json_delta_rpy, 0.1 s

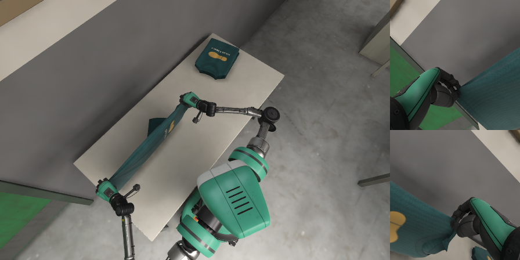R 543 -307 1126, 51 1 -86, 86 0 51, 0, tips 15 44 122, 19 58 125, 5 58 125, -12 53 122, -28 55 109. L 543 306 1127, 52 0 -86, -86 0 -52, 1, tips 18 -42 123, 25 -59 126, 4 -58 126, -13 -52 122, -28 -54 109. Base. Camera 81 169 2248, 24 -31 -92, -78 -62 0

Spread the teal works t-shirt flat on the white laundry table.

{"right": {"position": {"x": 2.3, "y": 0.0, "z": -0.3}}, "left": {"position": {"x": 2.5, "y": 0.2, "z": 0.1}, "grip": 0.00}, "base": {"forward": -2.1, "left": 0.0, "turn_left": 0.0}}
